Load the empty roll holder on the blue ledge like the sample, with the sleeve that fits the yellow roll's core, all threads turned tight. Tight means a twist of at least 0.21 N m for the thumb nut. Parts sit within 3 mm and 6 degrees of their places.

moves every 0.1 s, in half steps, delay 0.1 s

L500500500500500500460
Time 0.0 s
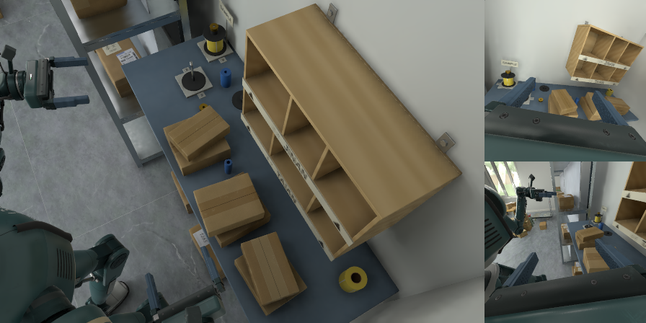C563 R470692290463523590590484541110e465748224 L410681394597511521521496402110e321740369

L508506499499500502460
L524514498498500506460
L548530493496500515460
L571548486493498522460
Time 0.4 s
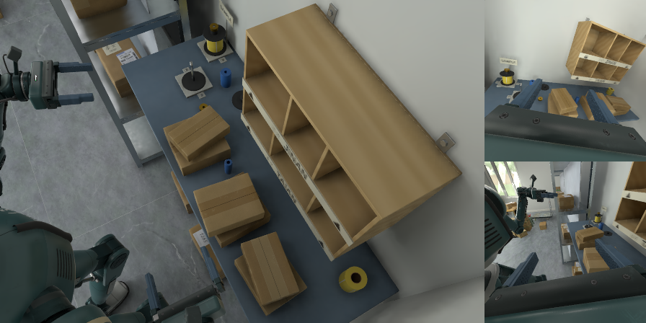C563 R470692290463523590590484541110e465748224 L415684393596517521522495402077e322738372

L586562480492496527461
L589566475491494528500e566482545
L591566469491492528500e592492537
L592564464493492530500e609496528
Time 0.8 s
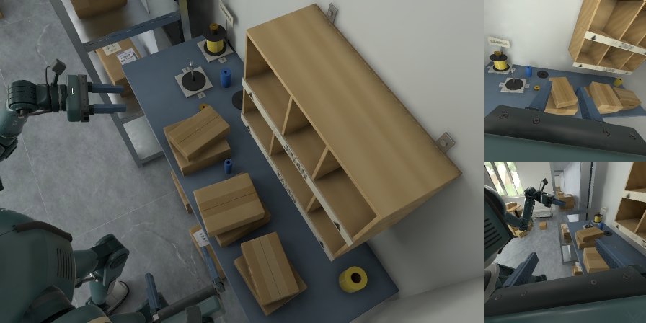C563 R470692290463523590590484541110e465748224 L433697388590536523527494404041e335735381

L592560462493492530500
L591558459491492528500
L593556457491492528500
L593554457491494528500
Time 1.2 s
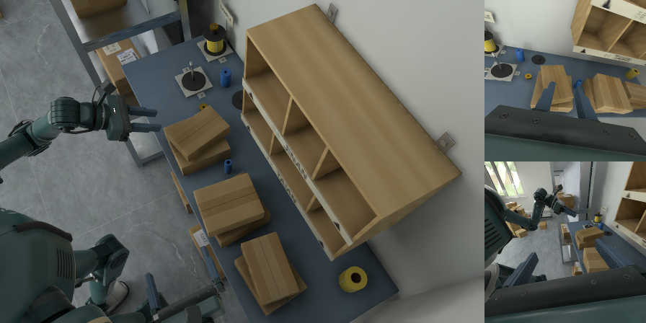C563 R470692290463523590590484541110e465748224 L452710380579555526534495406038e359734383

L593554460491494528500e603476490
L591556463491494528500e588456504
L588560466492494527500e576440512
L585566471491494528500e573444503
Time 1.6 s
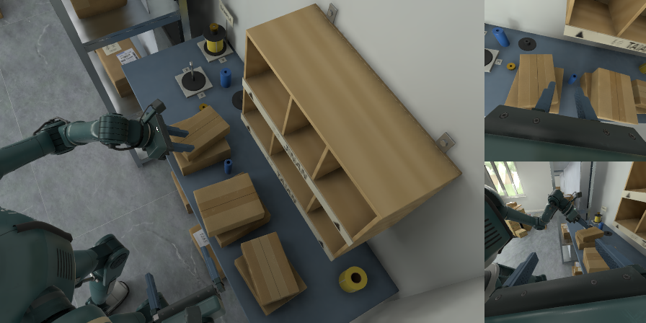C563 R470692290463523590590484541110e465748224 L471722373565572526540497408038e379725383

L577576478489494527500e570452490
L569582485489492527500e566468475
L550572493492494524500
L530552497494496515500
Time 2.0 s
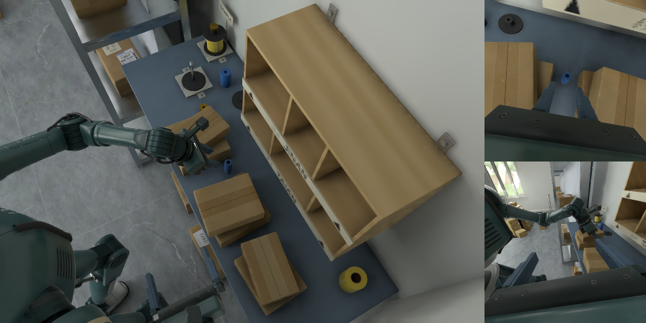C563 R470692290463523590590484541110e465748224 L485736370550583525545500411038e390719380

L514530501497498508500
L507516500498500503500
hold
hold
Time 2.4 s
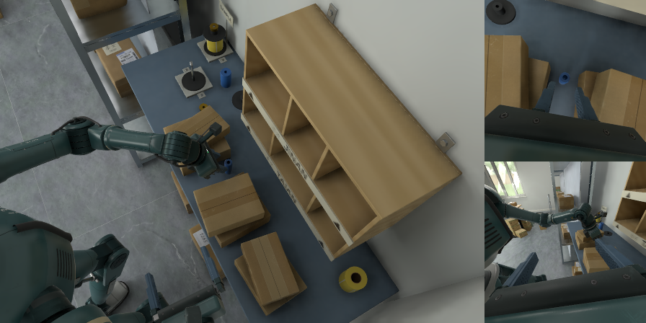C563 R470692290463523590590484541110e465748224 L488742370544587523546501411038e395718377

hold
L505512504
L511526508
L520544513
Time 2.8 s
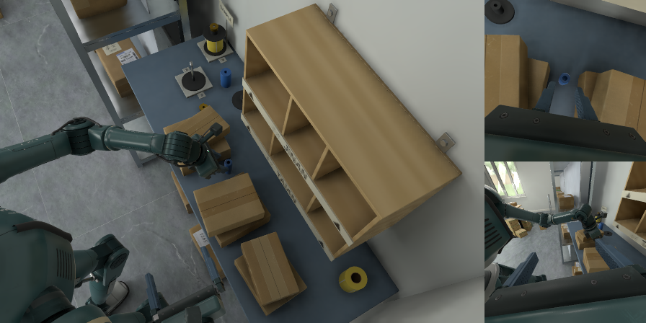C563 R470692290463523590590484541110e465748224 L488743370544587523545500411038e395718376

L525554516
L524554515
L519542514
L516530509
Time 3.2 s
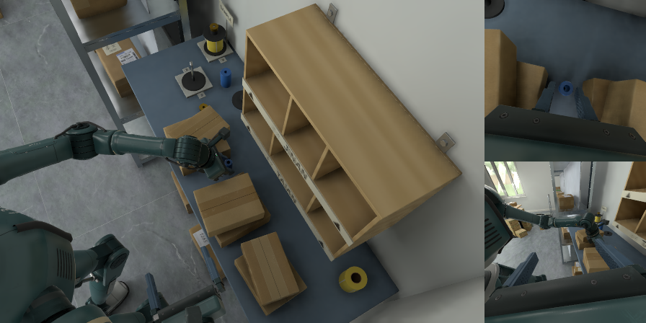C563 R470692290463523590590484541110e465748224 L494755374544587523545500411038e397720373

L511522506
Le502496501
hold
hold
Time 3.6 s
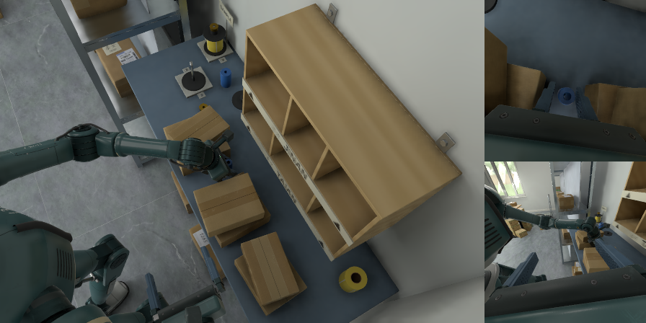C563 R470692290463523590590484541110e465748224 L495758375544587523545500411038e397720373

L500500500500498500462
hold
L500500500500500500500
hold
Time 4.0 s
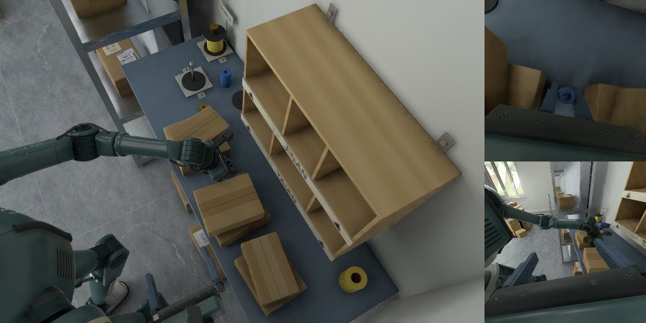C563 R470692290463523590590484541110e465748224 L495757375544587523546500411023e397720373

hold
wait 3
L498486499
L496470499
L491448498
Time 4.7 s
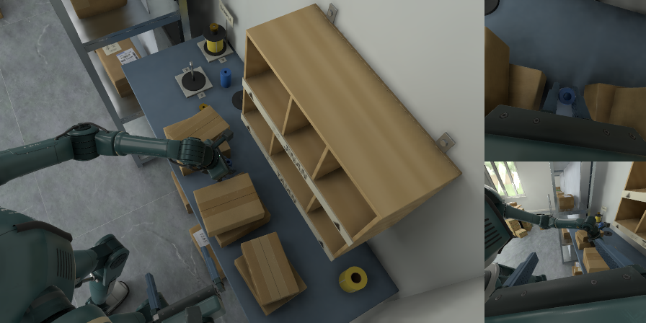C563 R470692290463523590590484541110e465748224 L495756374545587523546500411023e397719373

L486434499
L481418508
L477410520
L470408530
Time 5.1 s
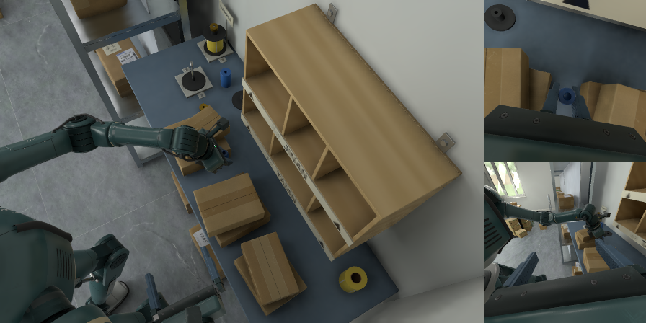C563 R470692290463523590590484541110e465748224 L492741376545586523546500411023e397715377

L465412533
L459418541
L458430546500502500500
L467452537
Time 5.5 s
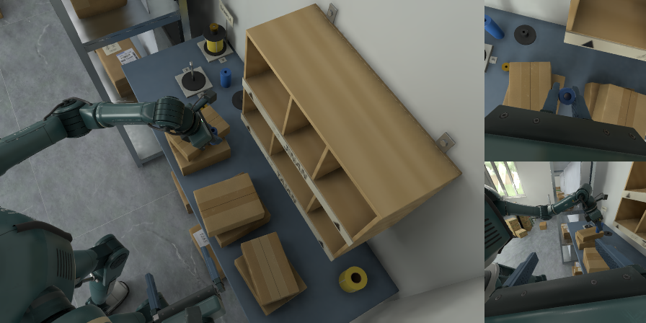C563 R470692290463523590590484541110e465748224 L482721385545586523545500411023e392706386

L476472525
L489486512
L496494505
hold
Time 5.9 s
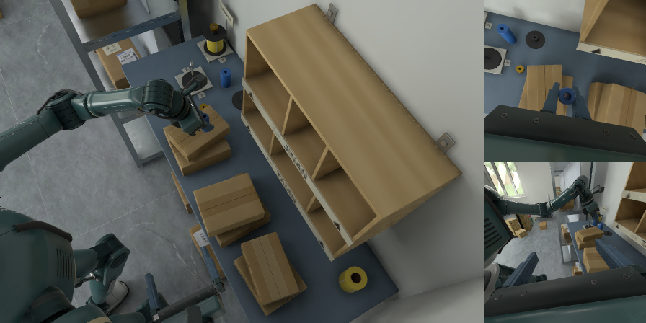C563 R470692290463523590590484541110e465748224 L479717388545586523545500411023e389704388

hold
hold
B503503500
B508509501
B515517502
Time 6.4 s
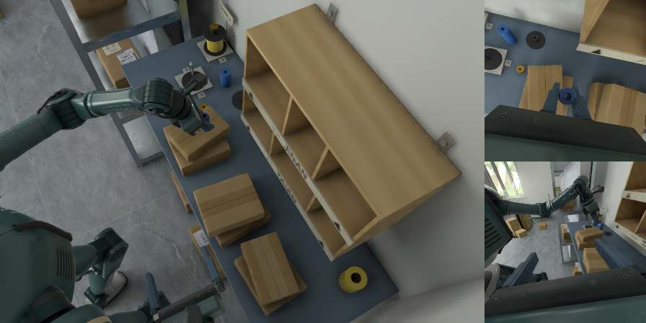C563 R470692292463522590590484541110e465748226 L479717389545586523545501411023e389704390

B520523503
B525528503
B529531504
B531534504
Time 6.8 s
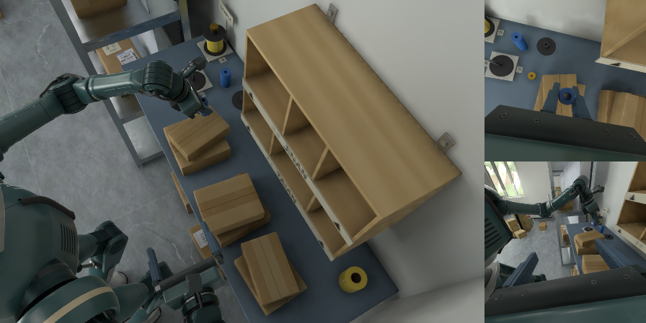C563 R469692308462523590589484542110e464748242 L477717406545586523546500411023e388704405

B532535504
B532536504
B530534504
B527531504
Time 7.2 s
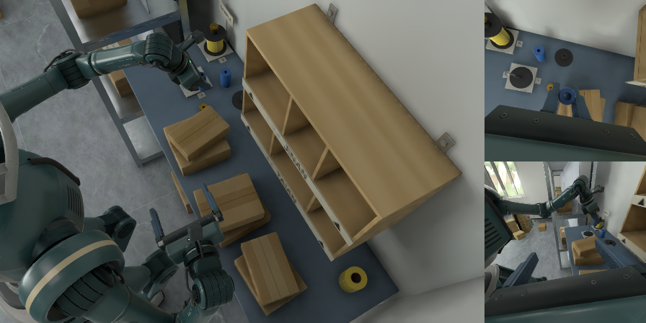C563 R468692327461523589589484543110e464748258 L475717425544586524547500412023e386704420

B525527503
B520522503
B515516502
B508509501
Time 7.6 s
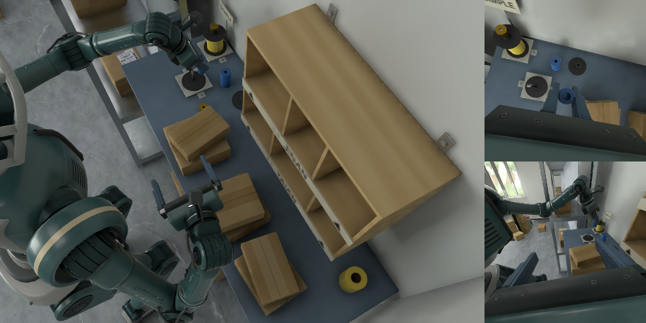C563 R467692343460523589589484544110e463748277 L473717441544587524548500412023e383704438

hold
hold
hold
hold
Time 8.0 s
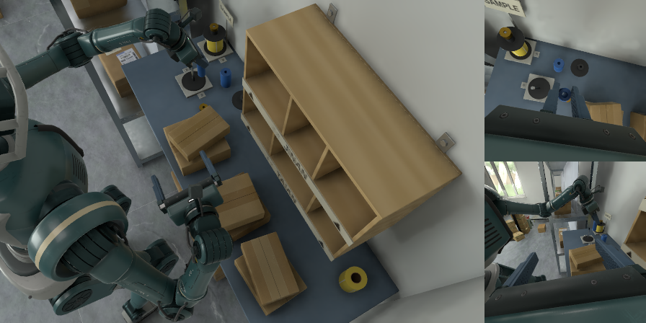C563 R467692344460523589589484544110e463747278 L473717442544586524548500412019e383704439

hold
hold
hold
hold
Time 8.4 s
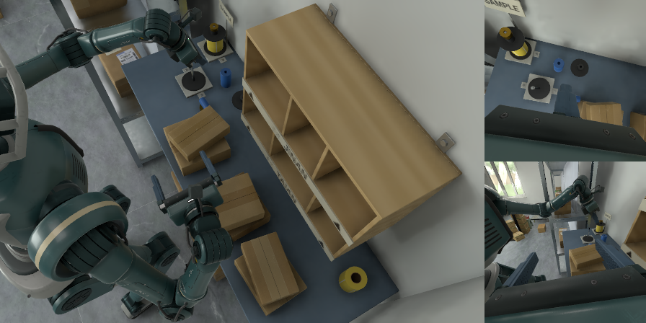C563 R467692344460523589589484544110e463747278 L473717442544586524548500412000e383704439

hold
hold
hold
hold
